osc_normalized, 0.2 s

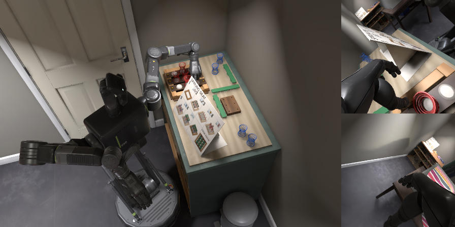R 398 -174 463, 0 0 -100, 100 0 0, 96, tips 15 -12 123, 21 106 124, 4 106 125, -13 107 122, -28 104 102. L -102 656 171, -3 -3 -100, -79 61 1, 61, tips 15 -8 125, 24 -85 125, 7 -85 126, -10 -41 66, -22 -40 59. Base. Camera 890 -346 1607, -49 38 -79, 69 72 -8

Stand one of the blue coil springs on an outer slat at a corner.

[-0.002, -0.001, 0.001, 0.000, 0.000, 0.000, -1.00, 0.000, 0.000, 0.000, 0.000, 0.000, 0.000, 0.000, 0.000, 0.000, 0.000, 0.000, 0.000, 0.000, 0.000, 0.000, 0.342, -0.004, 0.001, -0.033, 0.023, 0.105, -0.29, 0.000, 0.000, 0.000, 0.000, 0.000, 0.000, 0.000, 0.000, 0.000, 0.000, 0.000, 0.000, 0.000, 0.000, 0.000, 0.000, 0.000, 0.000]
